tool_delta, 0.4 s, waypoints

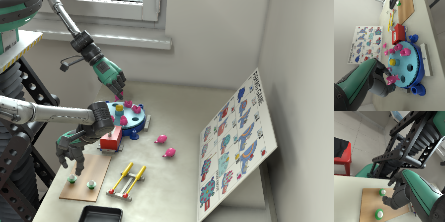R -222 714 883, 1 100 1, -81 0 58, 20, tips 15 23 124, 16 71 125, 6 43 74, -10 40 66, -21 39 60. L -134 693 1273, 45 86 23, -51 3 86, 11, tips 15 -28 124, 15 -63 125, 6 -45 63, -10 -42 56, -22 -41 51. Base. Camera 1549, 3 51 86, 100 -5 0

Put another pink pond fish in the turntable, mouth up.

R500500500t500500500i500500500m500500500r500500500l499499499 L507499510502498512489t501489497i501510497m500500500r500500500l501501501 B500500500
